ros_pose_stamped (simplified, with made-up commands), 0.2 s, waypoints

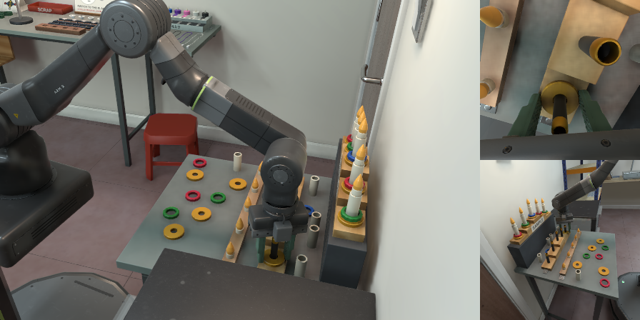R 81 -663 34, 0 0 -100, 54 -84 0, 47. Base. Camera -545 -816 680, 78 30 -54, 38 -93 4
pose: {position: {x: 0.0805, y: -0.6632, z: 0.0340}, orientation: {x: -0.959, y: -0.284, z: 0.001, w: 0.001}}
gripper: {position: 0.0469}
base: {forward: 0.0000, left: 0.0000, turn_left: 0.000}

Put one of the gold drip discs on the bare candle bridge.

pose: {position: {x: 0.0804, y: -0.6632, z: 0.0330}, orientation: {x: -0.959, y: -0.284, z: 0.001, w: 0.001}}
gripper: {position: 0.0625}
base: {forward: -0.0002, left: 0.0002, turn_left: 0.000}
